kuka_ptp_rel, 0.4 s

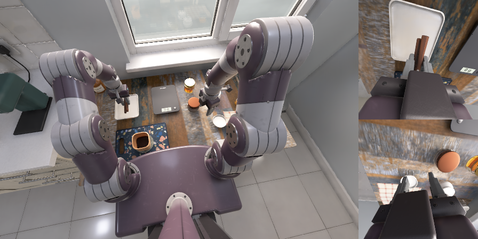R joints 5 6 22 125 -2 27 -111, 337 -214 906, 1 -1 -100, 95 30 0, 53. L joints 4 36 18 87 1 38 -4, 498 220 848, 0 -1 -100, 2 -100 1, 23. Torso joints 649. Base. Camera 4 -11 1504, 44 -8 -89, -18 -98 0

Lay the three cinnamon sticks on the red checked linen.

R: PTP_REL {A1 -17.52, A2 -2.33, A3 1.19, A4 3.18, A5 -0.17, A6 -1.72, A7 0.16}
R: GRIP(25.9)
L: PTP_REL {A1 -5.00, A2 -7.53, A3 -0.63, A4 4.83, A5 0.06, A6 3.34, A7 -11.27}
L: GRIP(14.9)
